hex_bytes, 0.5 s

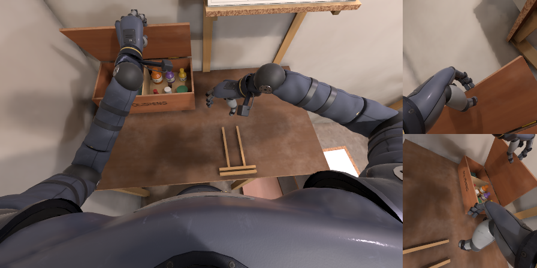R 71 514 338, 0 100 1, -86 -1 50, 70, tips 15 5 124, 24 89 125, 6 89 125, -10 40 66, -21 39 60. L -193 358 540, -6 55 83, 4 83 -55, 23, tips 15 -28 124, 23 -64 125, 6 -66 125, -10 -40 66, -22 -39 59. Base. Head -6 66. Camera 692, 0 91 41, 100 0 0

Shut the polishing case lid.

82D7DD7EE7F67F480045E8008008008008008008008008008008008008008008008019C3752800800800CFF8008008008008008008008008008008008008008008007FC800801800800
